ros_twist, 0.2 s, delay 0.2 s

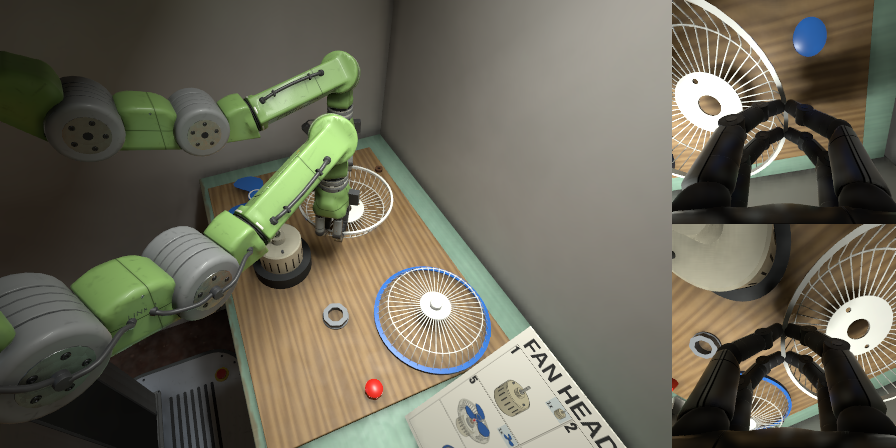R 545 95 886, 0 2 -100, 58 82 2, 0, tips 19 -7 146, 18 7 146, -18 7 146, -18 -7 146. L 638 294 886, 0 -1 -100, 26 97 -1, 0, tips 19 7 145, 18 -6 145, -18 -6 145, -18 7 146. Base. Camera 375 -378 1505, 22 60 -76, 93 -36 -1

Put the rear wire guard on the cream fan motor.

right_twist: {linear: {x: 0.005, y: 0.001, z: 0.026}, angular: {x: 0.00, y: 0.00, z: 0.00}}
right_gripper: {position: 0.000}
right_thumb: {thumb_x: 0.000, thumb_y: 0.000, thumb_z: 0.000}
right_index: {index_x: 0.000, index_y: 0.000, index_z: 0.000}
right_middle: {middle_x: 0.000, middle_y: 0.000, middle_z: 0.000}
right_ring: {ring_x: 0.000, ring_y: 0.000, ring_z: 0.000}
left_twist: {linear: {x: 0.004, y: -0.002, z: 0.028}, angular: {x: 0.00, y: 0.00, z: 0.00}}
left_gripper: {position: 0.000}
left_thumb: {thumb_x: 0.000, thumb_y: 0.000, thumb_z: 0.000}
left_index: {index_x: 0.000, index_y: 0.000, index_z: 0.000}
left_middle: {middle_x: 0.000, middle_y: 0.000, middle_z: 0.000}
left_ring: {ring_x: 0.000, ring_y: 0.000, ring_z: 0.000}
cmd_vel: {linear: {x: 0.000, y: 0.000}, angular: {z: 0.00}}
